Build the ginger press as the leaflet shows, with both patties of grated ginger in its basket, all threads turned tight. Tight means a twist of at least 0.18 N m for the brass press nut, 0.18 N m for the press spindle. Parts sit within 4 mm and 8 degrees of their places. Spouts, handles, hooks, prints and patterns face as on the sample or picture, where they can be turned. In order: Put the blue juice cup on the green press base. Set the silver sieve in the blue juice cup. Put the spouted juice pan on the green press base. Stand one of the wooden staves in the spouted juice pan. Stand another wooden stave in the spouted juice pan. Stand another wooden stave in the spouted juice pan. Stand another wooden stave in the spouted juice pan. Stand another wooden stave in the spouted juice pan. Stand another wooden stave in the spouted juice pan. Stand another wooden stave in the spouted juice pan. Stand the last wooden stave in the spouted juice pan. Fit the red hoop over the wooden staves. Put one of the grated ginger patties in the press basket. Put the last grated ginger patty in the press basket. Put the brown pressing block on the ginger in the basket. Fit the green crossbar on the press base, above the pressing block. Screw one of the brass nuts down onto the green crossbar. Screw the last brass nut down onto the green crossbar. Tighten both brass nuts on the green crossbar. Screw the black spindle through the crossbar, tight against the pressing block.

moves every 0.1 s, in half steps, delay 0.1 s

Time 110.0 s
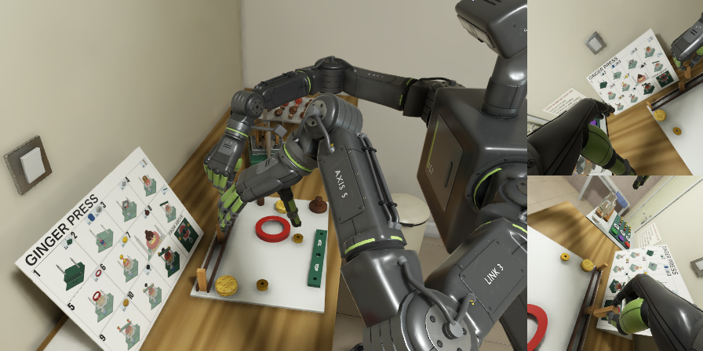C532 R477638461484598507458499409000t515536624i516557625m507545563r490543556l478542551e551589528 L501606383499600500600501491096t515512623i521394624m504394625r487393622l472396602e545592314

R524480618501508497500e557498559
R522484619500508500500
R523492621502508499500
R520494620502510499500
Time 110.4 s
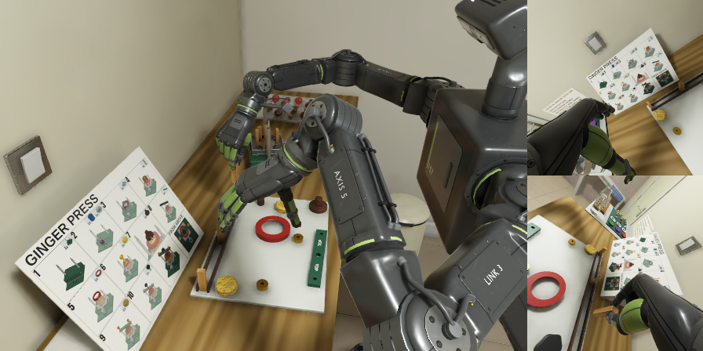C532 R482635487485599508453500412000t515536624i516557625m507545563r490543556l478542551e565590541 L501606383499600500600501491096t515512623i521394624m504394625r487393622l472396602e545592314

R519502621499510498500e551508535
R519506621500510500500e548504529
R519510621500510500500
R519512618502510499500
